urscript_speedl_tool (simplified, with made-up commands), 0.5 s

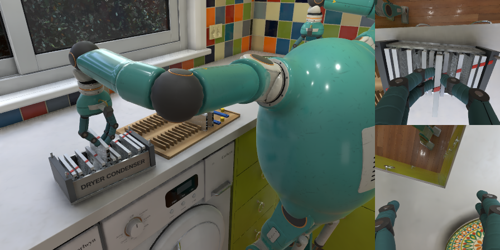R 517 324 1287, -1 100 0, -90 -1 43, 126, tips 0 -75 146, 12 74 147, -12 74 147. L -251 391 707, -3 100 7, -76 2 -64, 5, tips 0 12 145, 12 -10 147, -12 -11 146. Base. Camera 525, -1 45 89, 100 3 0

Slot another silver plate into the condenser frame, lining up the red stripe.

right: speedl(in_tool([0.000, 0.000, 0.000, 0.00, 0.00, 0.00]), a=5)
right: rq_move(0)
right: set_thumb([0.000, 0.000, 0.000])
right: set_index([0.000, 0.000, 0.000])
right: set_middle([0.000, 0.000, 0.000])
left: speedl(in_tool([-0.010, 0.000, 0.020, 0.00, 0.14, 0.00]), a=5)
left: rq_move(255)
left: set_thumb([0.000, 0.000, 0.000])
left: set_index([0.000, 0.000, 0.000])
left: set_middle([0.000, 0.003, -0.001])
set_base([0.000, 0.000, 0.000])
